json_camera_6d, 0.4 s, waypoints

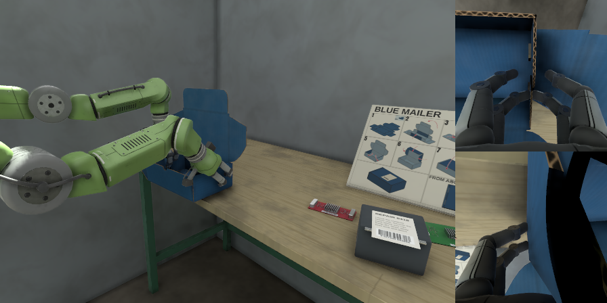R -22 84 849, 41 51 76, -78 -24 58, 3, tips 18 -10 142, 18 10 141, -18 9 144, -18 -10 142. L -222 37 985, 5 94 35, -73 -20 65, 43, tips 18 30 146, 18 -29 147, -18 -6 139, -18 7 139. Base. Camera 1165, 1 -96 -28
{"right": {"position": [-0.022, 0.084, 0.849], "rotation": [-0.478, 0.824, -0.303, -0.779, -0.239, 0.580], "gripper": 0.003, "thumb": [0.018, -0.010, 0.142], "index": [0.018, 0.010, 0.141], "middle": [-0.018, 0.009, 0.144], "ring": [-0.018, -0.010, 0.142]}, "left": {"position": [-0.222, 0.037, 0.985], "rotation": [-0.681, 0.284, -0.675, -0.731, -0.204, 0.651], "gripper": 0.043, "thumb": [0.018, 0.030, 0.146], "index": [0.018, -0.029, 0.147], "middle": [-0.018, -0.006, 0.139], "ring": [-0.018, 0.007, 0.139]}, "base": [0.000, 0.000, 0.000]}

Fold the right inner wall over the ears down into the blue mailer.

{"right": {"position": [-0.019, 0.083, 0.846], "rotation": [-0.479, 0.827, -0.294, -0.797, -0.269, 0.540], "gripper": 0.000, "thumb": [0.018, 0.007, 0.133], "index": [0.018, -0.013, 0.128], "middle": [-0.018, -0.027, 0.120], "ring": [-0.018, 0.019, 0.125]}, "left": {"position": [-0.223, 0.040, 0.986], "rotation": [-0.682, 0.275, -0.678, -0.731, -0.206, 0.651], "gripper": 0.043, "thumb": [0.018, 0.030, 0.147], "index": [0.018, -0.030, 0.147], "middle": [-0.018, 0.007, 0.132], "ring": [-0.018, -0.006, 0.133]}, "base": [0.000, 0.000, 0.000]}
